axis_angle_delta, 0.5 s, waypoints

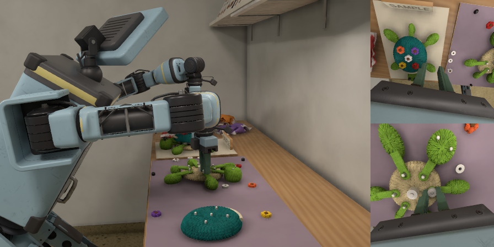R 498 11 56, 1 -1 -100, 30 -95 1, 20. L 507 373 192, 0 -1 -100, -13 -99 1, 28. Base. Camera 352 -1102 440, 7 98 -19, 100 -8 -3

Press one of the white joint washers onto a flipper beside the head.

right position: 0.0 0.0 -0.2; rotation: 0.98 0.05 0.18 0.1; gripper: 3.5
left position: 0.0 0.0 0.0
